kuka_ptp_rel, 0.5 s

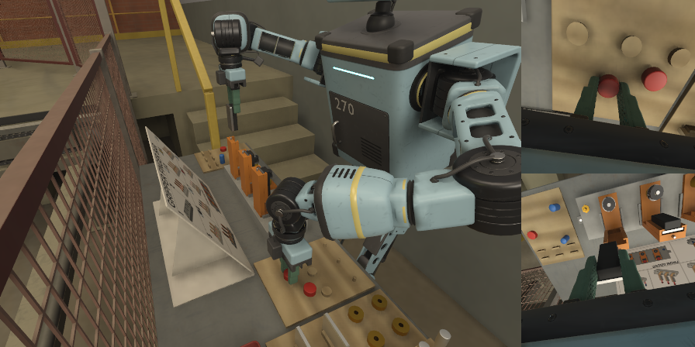R joints 126 41 -94 109 107 -94 68, 428 -176 272, 0 0 -100, 0 100 0, 29. L joints 97 48 -102 98 82 -74 51, 473 271 15, -1 1 -100, 1 100 1, 26. Torso joints 484. Base. Camera 683 643 546, -32 -79 -52, -92 40 -4

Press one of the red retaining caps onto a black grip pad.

R: PTP_REL {A1 -1.51, A2 -1.33, A3 -0.41, A4 0.85, A5 -1.36, A6 1.55, A7 1.89}
R: GRIP(0.0)
L: PTP_REL {A1 -0.01, A2 0.03, A3 0.01, A4 -0.05, A5 0.02, A6 0.03, A7 -0.08}
L: GRIP(0.0)
